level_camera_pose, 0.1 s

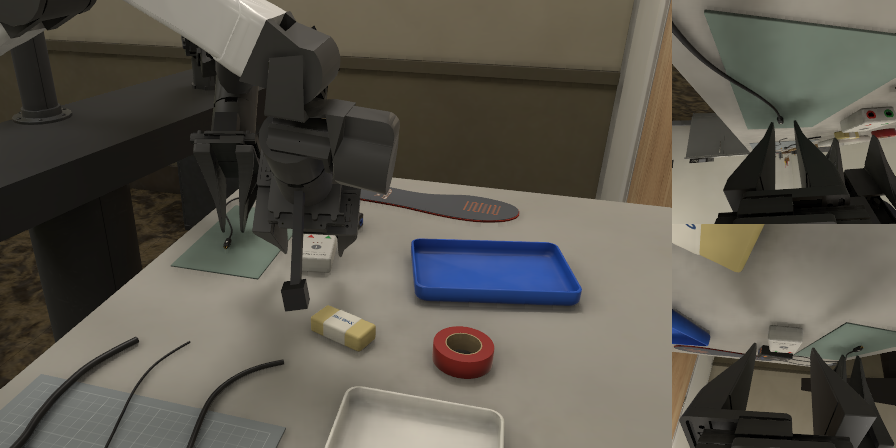R -27 331 635, 9 71 70, -99 1 12, 62. L -135 345 730, -2 70 -71, 100 -1 -3, 22. Camera 1129, 0 43 90, 100 0 0
R493583409509571570401501512062 L466586433498570429600499497022

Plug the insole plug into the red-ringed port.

R493585411 L466587431498570429600500497022
